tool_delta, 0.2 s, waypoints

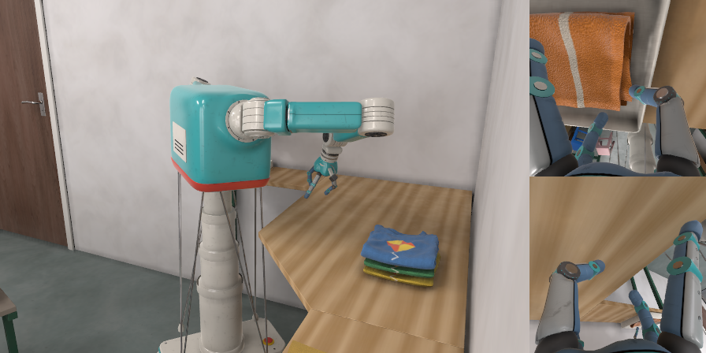R 195 470 1478, -18 93 32, -78 -33 52, 48, tips 0 -31 123, 90 0 114, 0 31 123, -96 0 109. L -57 496 1999, -10 99 2, 92 9 38, 42, tips 0 28 123, 96 0 108, 0 -28 123, -96 0 108. Base. Camera 564, 0 28 96, 100 0 0

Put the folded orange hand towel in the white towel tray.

R500500500500500500499t500500500i503500497m500500500r500500500 L500500500500500502501t500500500i500500500m500500500r500500500 B500500500
